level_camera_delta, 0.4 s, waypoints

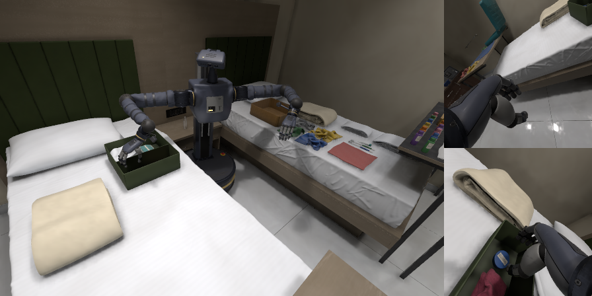R -439 739 897, -7 100 -7, -76 -10 -65, 61, tips 15 9 124, 21 84 126, 4 85 125, -13 85 122, -28 87 110. L 418 636 1104, -8 98 -16, 46 17 87, 40, tips 15 -19 124, 21 -75 125, 4 -74 125, -12 -75 121, -27 -77 109. Base. Camera 1437, 4 56 83, 100 -7 0

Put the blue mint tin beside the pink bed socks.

R506357554499490502499t500500500i500500500m500500500r500500500 L500500500500500500499t500500500i500499500m500499500r500500500l500500500 B500500500
